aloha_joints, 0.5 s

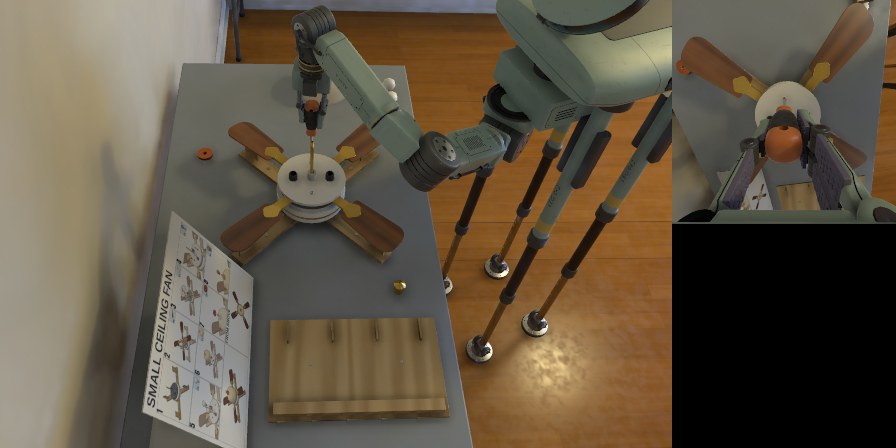R joints -29 111 66 92 66 111 47, 661 -175 1047, 0 -1 -100, -87 49 0, 31. Torso joints 587. Base. Camera 1072 823 2042, -27 -54 -79, -92 39 5
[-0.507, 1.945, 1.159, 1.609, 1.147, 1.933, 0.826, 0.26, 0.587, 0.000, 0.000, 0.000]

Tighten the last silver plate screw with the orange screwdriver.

[-0.488, 1.936, 1.160, 1.602, 1.161, 1.942, 1.986, 0.21, 0.587, 0.000, 0.000, 0.000]
